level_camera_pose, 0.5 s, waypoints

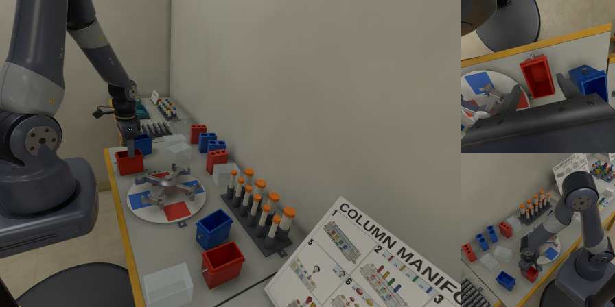R -321 460 736, 0 100 -1, -56 1 83, 75. Base. Camera 1363, 7 50 86, 99 -15 0
R420615434500600499444501583075 B500500500

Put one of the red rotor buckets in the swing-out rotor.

R420623434500600500444500583075
